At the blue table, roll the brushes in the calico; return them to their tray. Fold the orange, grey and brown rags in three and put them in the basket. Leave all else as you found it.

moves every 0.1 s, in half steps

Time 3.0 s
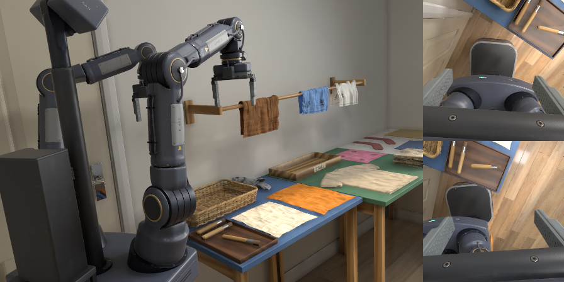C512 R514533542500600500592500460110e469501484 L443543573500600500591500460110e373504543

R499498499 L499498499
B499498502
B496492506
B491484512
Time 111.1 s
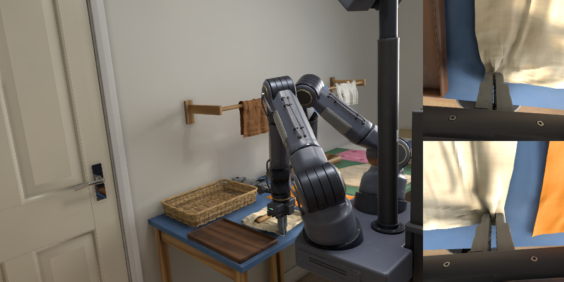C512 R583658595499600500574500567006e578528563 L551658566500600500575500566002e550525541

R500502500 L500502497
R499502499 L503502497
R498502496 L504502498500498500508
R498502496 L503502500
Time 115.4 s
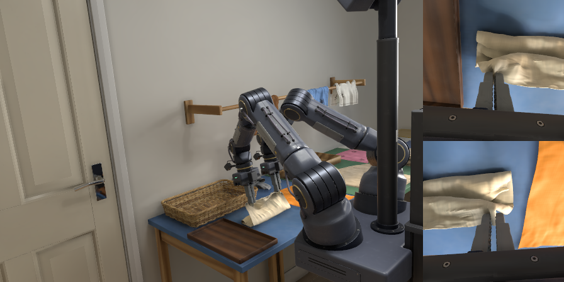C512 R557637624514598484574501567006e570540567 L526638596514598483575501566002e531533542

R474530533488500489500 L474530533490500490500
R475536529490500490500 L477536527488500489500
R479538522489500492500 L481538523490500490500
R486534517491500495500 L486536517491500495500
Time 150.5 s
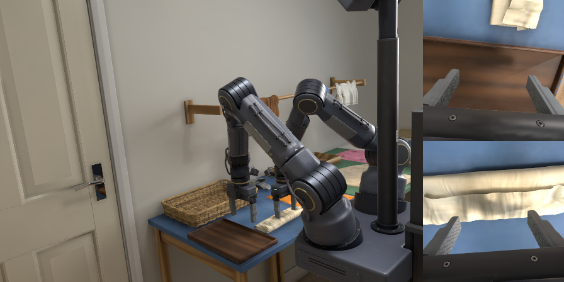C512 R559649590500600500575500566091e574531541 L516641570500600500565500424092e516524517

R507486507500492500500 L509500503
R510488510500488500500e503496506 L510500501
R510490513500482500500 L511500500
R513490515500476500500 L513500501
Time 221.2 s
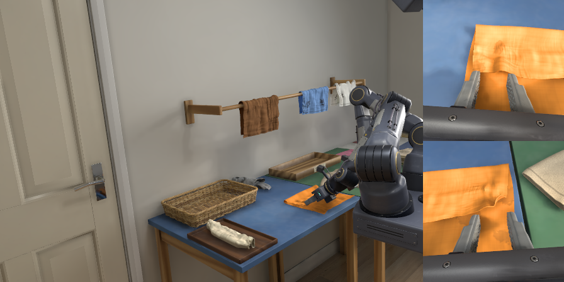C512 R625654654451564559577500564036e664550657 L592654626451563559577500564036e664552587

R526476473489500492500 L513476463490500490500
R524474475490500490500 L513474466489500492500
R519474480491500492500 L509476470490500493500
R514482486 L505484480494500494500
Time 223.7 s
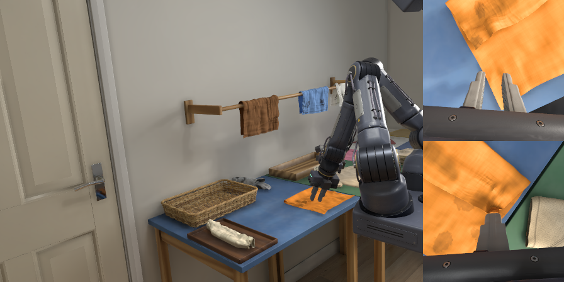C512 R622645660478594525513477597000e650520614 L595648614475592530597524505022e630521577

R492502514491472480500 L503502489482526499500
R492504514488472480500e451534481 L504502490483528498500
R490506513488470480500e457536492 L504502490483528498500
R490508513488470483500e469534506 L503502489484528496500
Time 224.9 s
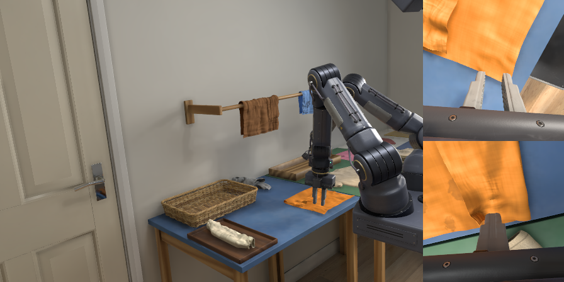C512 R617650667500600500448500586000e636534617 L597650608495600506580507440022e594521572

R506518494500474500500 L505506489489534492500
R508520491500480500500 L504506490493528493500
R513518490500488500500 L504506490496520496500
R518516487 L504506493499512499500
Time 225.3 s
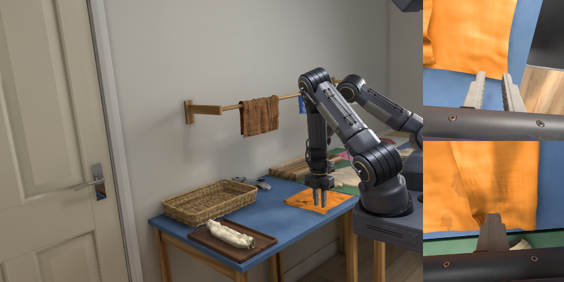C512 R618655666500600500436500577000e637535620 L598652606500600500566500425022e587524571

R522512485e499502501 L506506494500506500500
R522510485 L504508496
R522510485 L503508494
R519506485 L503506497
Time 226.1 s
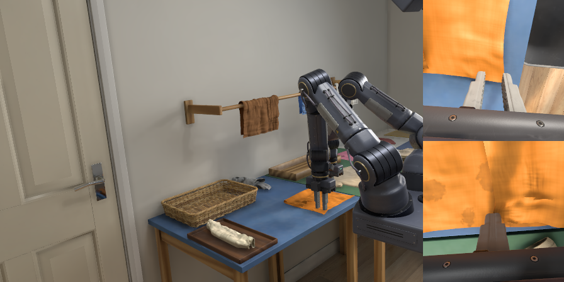C512 R626657660500600500436500577000e639532619 L598654605500600500564500423022e587525573

R508480489
R505484491 L501500499
hold
L501498499500502500500
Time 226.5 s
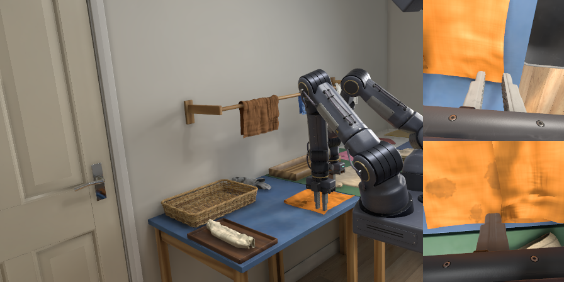C512 R627654658500600500436500577000e640529617 L598654605500600500564500424022e587525573

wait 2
L501500499
hold
R503498500
hold
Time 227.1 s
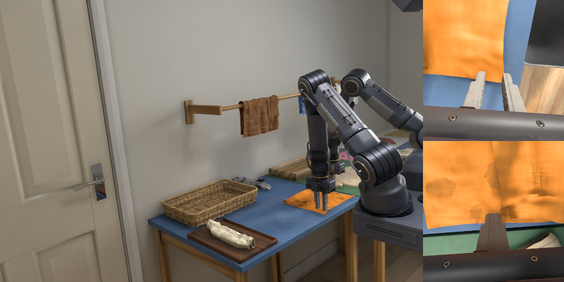C512 R627654658500600500436500577000e640529617 L598654605500600500564500423022e587525573

hold
hold
R518502478500500500522 L501500499
R536504457 L501502499
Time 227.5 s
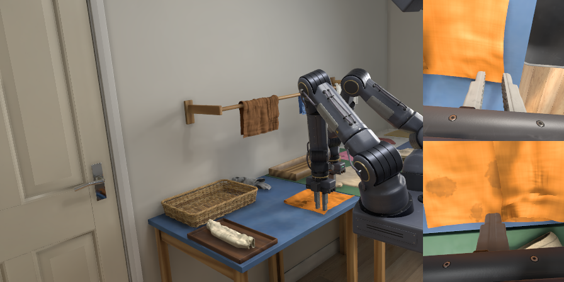C512 R628654657500600500436500577000e641529617 L598654605500600500564500423022e587525573

R550504440e518478490 L500502497
R552504437e521478490 L500504497
R547504442e521482495
R539504454e518486501 L501502499
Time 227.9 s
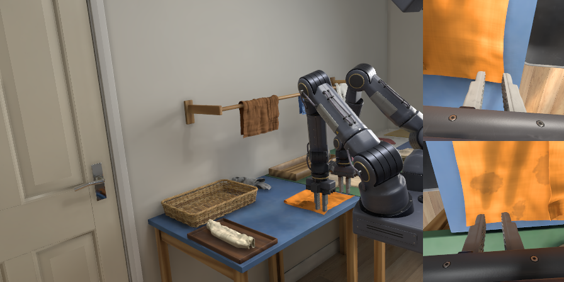C512 R638655645500600500436500577022e646524616 L598655605500600500564500423022e587526574

R522502471 L501500499
hold
hold
hold
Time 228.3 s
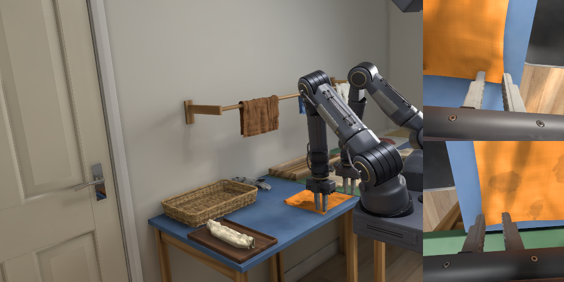C512 R641656642500600500436500577022e647523616 L598656605500600500564500423022e587526574

R501502499 L501504499
R501508499 L501508499
R500512500 L501512499
R501512501 L501512499
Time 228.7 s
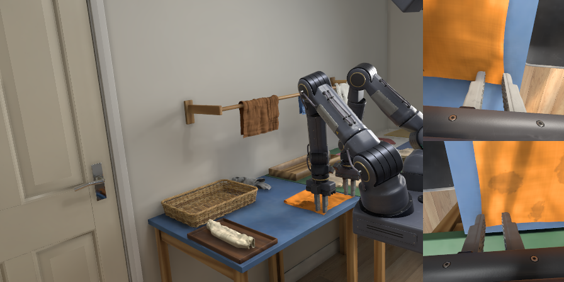C512 R641657642500600500436500577022e646524617 L598657605500600500564500423022e587527575

R503510500 L501510499
R501508499 L500506500
L500504500
hold
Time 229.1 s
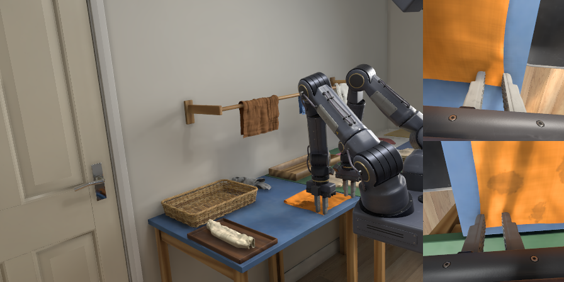C512 R641658642500600500436500577022e646525619 L598658605500600500564500423022e588528576

R501504499
hold
R501504499500500500497 L500504500500500500497
R501504499500500500508
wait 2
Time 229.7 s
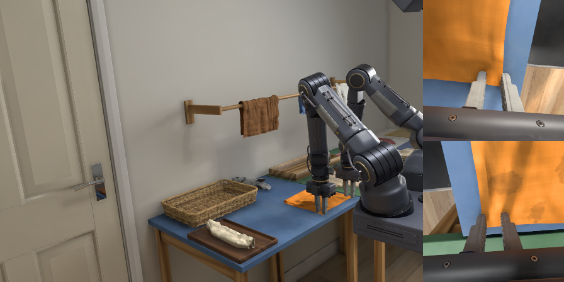C512 R641658642500600500436500577019e646525619 L598658605500600500564500423019e588528576

R501504499500500500497 L501504499500500500497
hold
L501504499500500500497
R501504499500500500508
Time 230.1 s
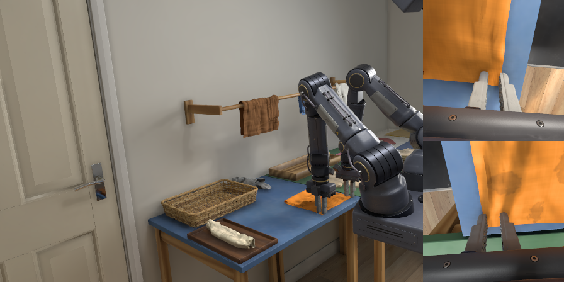C512 R641658642500600500436500577017e646525619 L598658605500600500564500423014e588528576

R501504499500500500497 L501504499500500500497
hold
L500504497500500500497
R501504499500500500496
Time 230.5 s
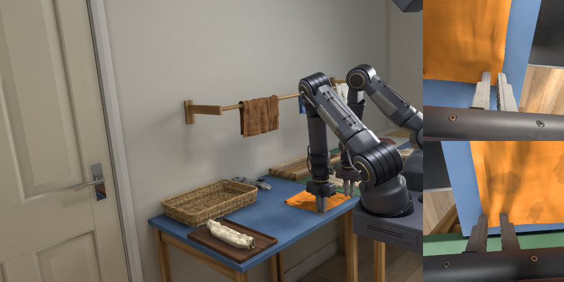C512 R641658642500600500436500577013e646525619 L598658605500600500564500423008e588528576

R501504499500500500508 L500504497500500500497
R501504499500500500497
L501504499500498500497
hold
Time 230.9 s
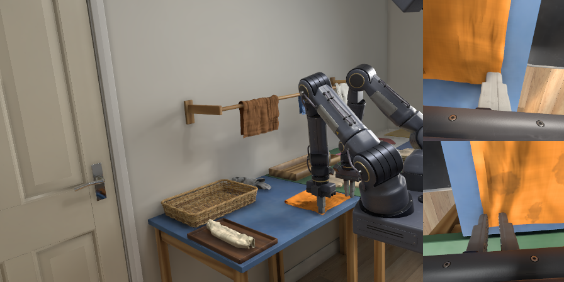C512 R641658642500600500436500577014e646525619 L598658605500600500564500423000e588528576

R501504499500500500508 L501504499500500500500
R501504499500500500497
hold
hold
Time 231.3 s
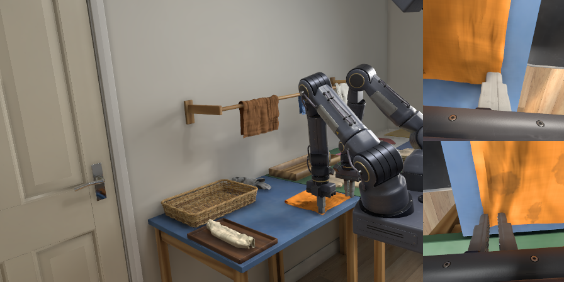C512 R641658642500600500436500577007e646525619 L598658605500600500564500423000e588528576

hold
R501504499500500500497
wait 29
L499504499
hold
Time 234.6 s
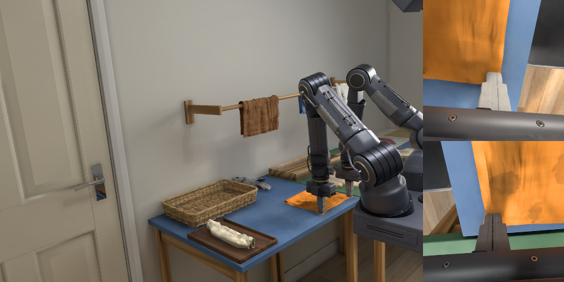C512 R641658642500600500436500577000e647525619 L598658605500600500564500423000e588528576

R500504500
L500504500
R499504501 L499504501
L497504503
R497504503 L497504503
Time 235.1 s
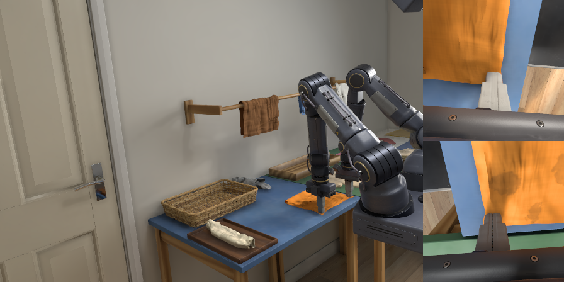C512 R641658642500600500436500577000e646525619 L598658605500600500564500423000e587528576

R497504503 L497504503
R497504503
L497504500
R499504501 L497504500
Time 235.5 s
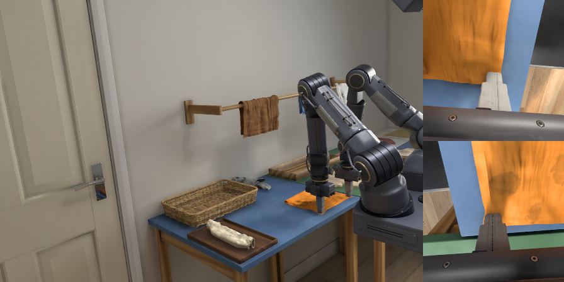C512 R641658643500600500436500577000e646525619 L598658606500600500564500423000e587528576

hold
hold
hold
hold
R499498499500508500540 L501498499500490500540
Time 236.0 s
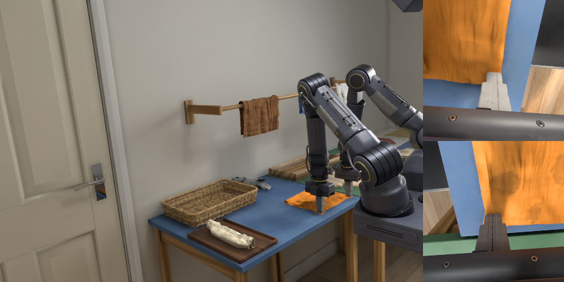C512 R641658643500600500436500577000e646525619 L597658606500600500564500423000e587528576

R499492499500518500500 L503492500500482500500
R498488496500526500500 L504488498500474500500
R501486493500528500500 L506486497500472500500
R501490493500528500500 L506490497500470500500
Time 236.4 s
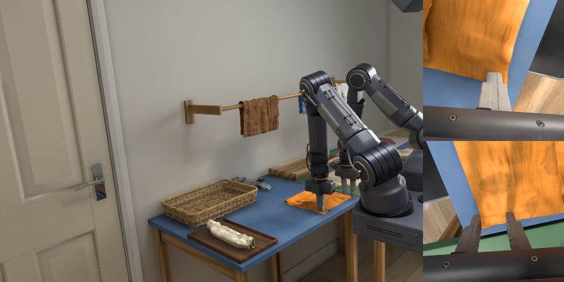C512 R640656642500600499451500587039e645524616 L598656606500600500577500437000e589526575

R501496496501530501500 L504496498500470500500
R501498496500532500500e484504482 L504500498500468500500
R500498494500534500500 L504500498500466500500
R500498494500536500500 L504498498500466500500
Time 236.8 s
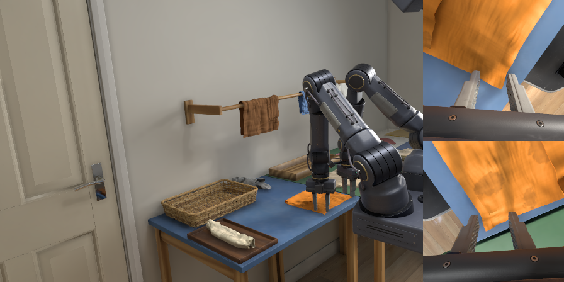C512 R640656641500600500473500596040e643525612 L599656606500600500590500456040e592525576

R501498493500536500500 L506498500500464500500
R500498494500538500500 L507498498500462500500
R500498494500538500500 L507498498500462500500
R500500494500538500500 L504498498500462500500
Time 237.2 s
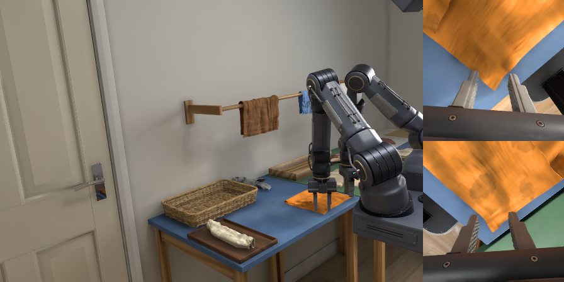C512 R640656641500600500500500600040e641525609 L600656606500600500598500482040e595524577

R500500494500540500500 L504498498500460500500
R500498494500538500500 L504500498500462500500
R500498494500538500500e483510478 L506500497500462500500
R500498494500538500500 L507498498500462500500
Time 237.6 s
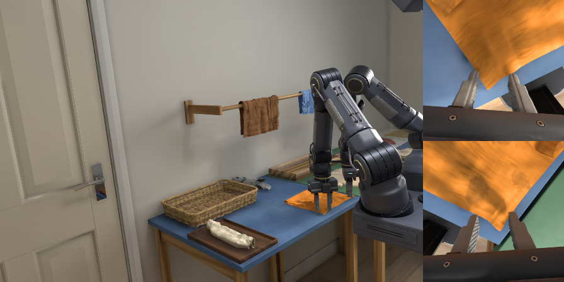C512 R640656640500600500528500596040e639526606 L601656606500600500599500510040e599524578

R500500494500538500500 L506498500500462500500
R501498496500536500500 L504498498500464500500
R501500496500534500500 L504500498500466500500
R500500494500532500500 L506500497500468500500
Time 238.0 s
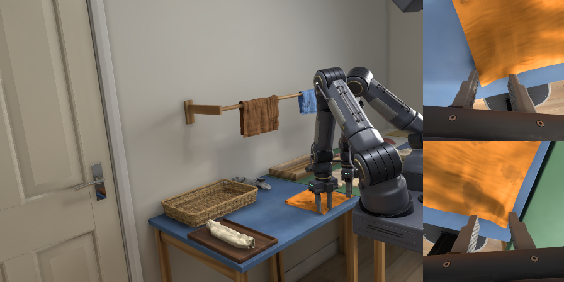C512 R640656639500600500549500587040e636528602 L601656606500600500594500533040e602523578

R500498494500532500500 L504500498500470500500
R501498496500528500500e487510482 L504498498500470500500
R501498496500526500500 L504498498500474500500
R500500497501524499500 L504498498499476501500
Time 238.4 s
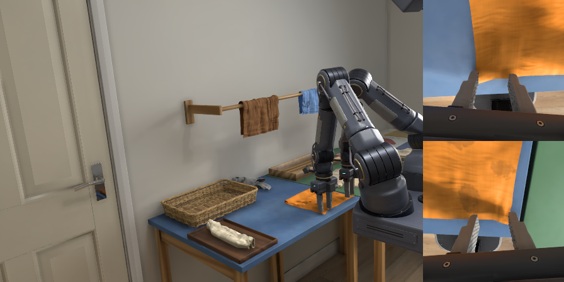C512 R640655638500600500569500573040e634529599 L602656606500600500584500554040e605523579

R498500496500520500500 L504500498499480501500
R500500497500516500500 L503500500501482501500
R503498497500514500500 L501498499501486501500
L501498499500492500500
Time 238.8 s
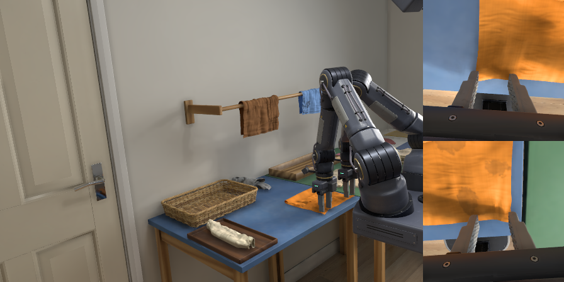C512 R640655638500600500576500564040e633530597 L603656606499600500577500564040e608523579

hold
hold
hold
R500504497 L501504499
R500508497 L501508499
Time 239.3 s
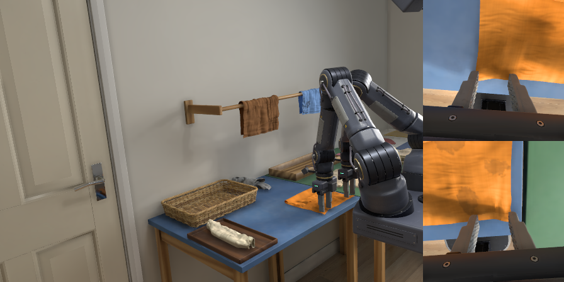C512 R640656638500600500576500564040e633530597 L603656606500600500577500564040e607523580

R500512497 L503512500
R500512497 L503512500e489510509
R500510497 L503510500e485510507
R500508497 L501508499
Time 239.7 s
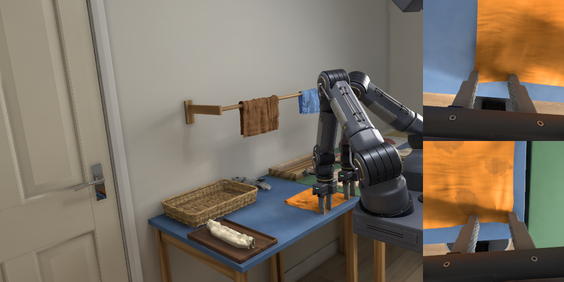C512 R639658637500600500577500564040e632532599 L603658606500600500577500564040e606525581

L503504500
hold
R501504499500502500500
hold
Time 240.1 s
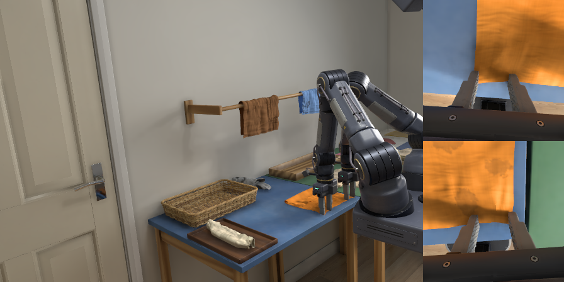C512 R639658637500600500577500564040e632532599 L603658606500600500577500564040e606525581

hold
R500504497500500500497 L501504499500500500497
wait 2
R500504497500500500496 L501504499500500500508
hold
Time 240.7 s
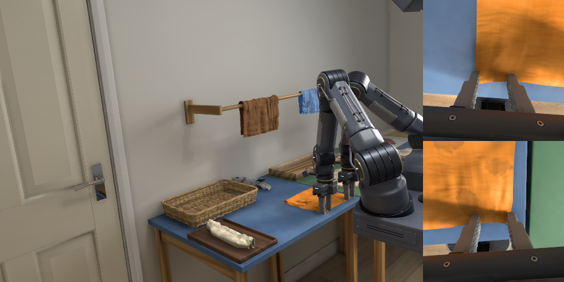C512 R639658637500600500577500564036e632532599 L603658606500600500577500564037e606525581

R501504499500500500497 L501504499500500500497
hold
R501504499500500500497
L501504499500500500508
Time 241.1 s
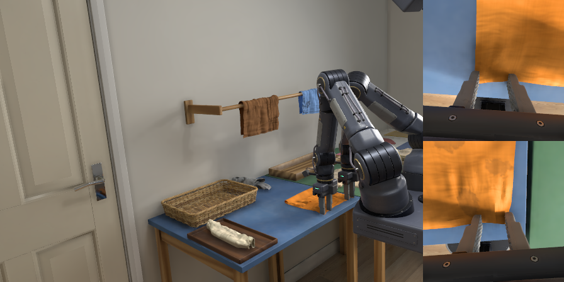C512 R639658637500600500577500564031e632531599 L603658606500600500577500564038e606525581

R503504500500500500497
L500504497500500500497
R503504500500500500497
hold
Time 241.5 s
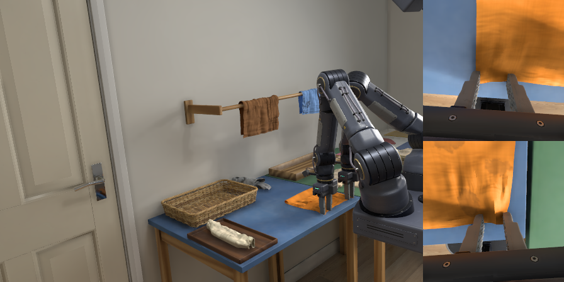C512 R639658637499600500577500564026e633531600 L603658606500600501577500564036e606525581

R501504499500500500497
L500504497499500499497
R501504499500500500497
L500504497500500500497
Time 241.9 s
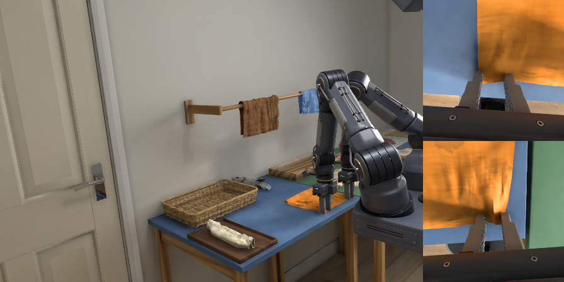C512 R639658637499600500577500564020e633531600 L603658606500600500577500564029e605526581

R501504499500500497497
L500504497499500501497
R503504500500500500497
R503504500 L500504497500500500497
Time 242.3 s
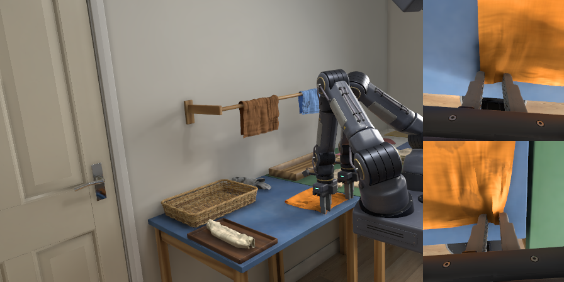C512 R639658637500600500577500564015e632532599 L603658606500600500577500564024e606526581

R503504500500500500497
L500504497500500500497
R503504500500500500497
L500504497499498501497
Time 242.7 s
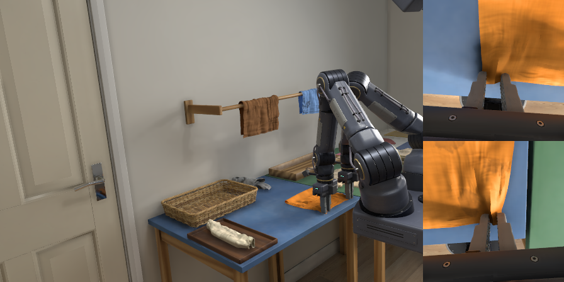C512 R639658637500600500577500564010e633531600 L603658606500600501577500564019e605525581

R503504500501500499497
L500504497500500500497
R503504500500500500497
L498504496500500500497
